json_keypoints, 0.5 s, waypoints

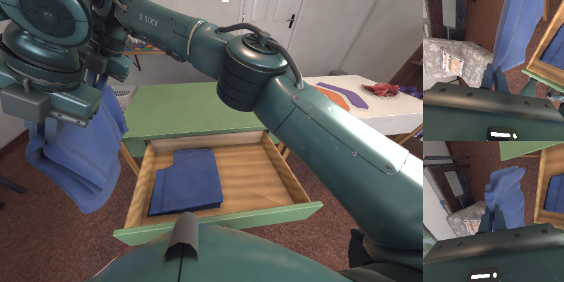R 522 243 393, 3 61 -79, 2 -79 -61, 7. L 337 245 394, 3 61 -79, 1 -79 -61, 7. Base. Head -9 43. Camera 111 -12 552, 72 -11 -68, -15 -99 0
{"right": {"points": [517.6, 169.5, 487.8, 521.5, 253.5, 401.1, 522.1, 231.8, 384.5]}, "left": {"points": [333.0, 171.1, 488.1, 337.3, 234.2, 385.2, 337.0, 255.5, 401.9]}, "base": [0.0, 0.0, 0.000], "head": [-0.149, 0.752]}

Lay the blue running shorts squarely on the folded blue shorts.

{"right": {"points": [522.0, 168.2, 346.5, 524.4, 255.6, 263.6, 525.1, 239.5, 249.4]}, "left": {"points": [336.0, 167.7, 347.2, 339.5, 240.5, 251.3, 338.9, 255.5, 264.7]}, "base": [-0.2, -0.2, 0.000]}
